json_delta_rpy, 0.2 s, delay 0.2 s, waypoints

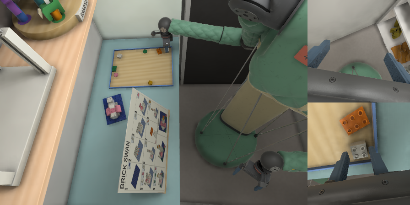R -80 -707 42, 0 0 -100, -75 -66 1, 40. L 361 144 -11, 50 0 -86, 0 -100 0, 110. Base. Camera 595 -147 1049, -26 -33 -91, -62 77 -11

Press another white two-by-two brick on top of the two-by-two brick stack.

{"right": {"position": {"x": 0.3, "y": -0.2, "z": -17.1}, "rotation": {"roll": 0.0, "pitch": -0.2, "yaw": 0.3}}, "left": {"position": {"x": 0.6, "y": 0.4, "z": -0.3}, "rotation": {"roll": 0.1, "pitch": 0.4, "yaw": -0.1}}}
